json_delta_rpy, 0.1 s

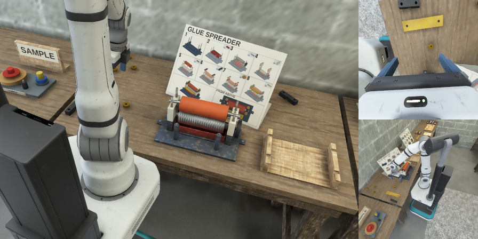R 360 171 192, -1 13 -99, 100 10 1, 110. Base. Camera -356 -367 794, 69 27 -67, 42 -91 6

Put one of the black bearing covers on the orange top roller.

{"arm": {"position": {"x": -5.9, "y": 24.0, "z": -2.3}, "rotation": {"roll": 0.5, "pitch": -0.1, "yaw": -0.2}}}
